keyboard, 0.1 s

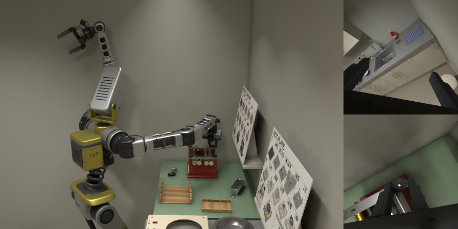R 243 804 2010, 14 90 42, 94 1 -33, 28. L -581 182 1952, -90 42 -10, 28 75 60, 110. Base. Camera 1806, 0 29 96, 100 1 0

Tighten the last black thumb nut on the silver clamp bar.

R> x27
